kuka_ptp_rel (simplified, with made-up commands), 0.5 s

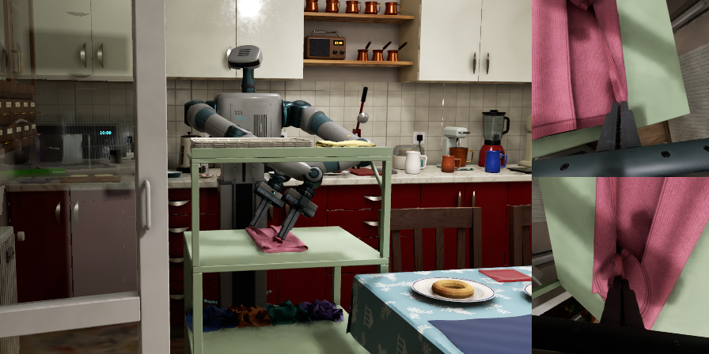R joints 79 -13 -115 49 -117 89 -116, 732 10 836, 34 -54 -77, 0 82 -57, 2. L joints 69 28 -109 125 -157 54 -56, 476 -47 828, 34 -53 -77, 1 -82 57, 3. Torso joints 748. Base. Camera 2793 -467 1301, -97 20 -12, 20 98 1

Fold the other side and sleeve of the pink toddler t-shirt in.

R: PTP_REL {A1 -0.09, A2 -0.28, A3 -0.01, A4 -0.41, A5 0.03, A6 -0.02, A7 -0.12}
R: GRIP(2.3)
L: PTP_REL {A1 0.15, A2 0.11, A3 0.03, A4 0.04, A5 0.19, A6 -0.08, A7 -0.10}
L: GRIP(1.2)
